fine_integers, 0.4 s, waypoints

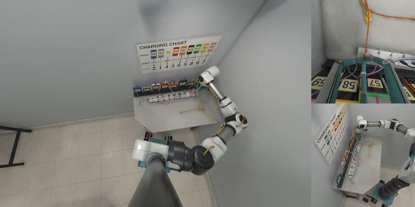R 627 -288 85, 3 1 -100, 2 100 2, 0, tips 0 -4 200, 6 5 201, -2 4 200. Base. Camera 39 2 1078, 35 8 -93, 20 -98 -1
62749,-28797,8454,352,31077,235,0,0,-380,20043,562,461,20068,-228,419,20000,0,0,0

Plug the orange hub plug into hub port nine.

61922,-29899,8463,-1386,31086,280,1658,0,1204,19395,-1275,-694,19218,1377,-796,19157,-14,0,-3
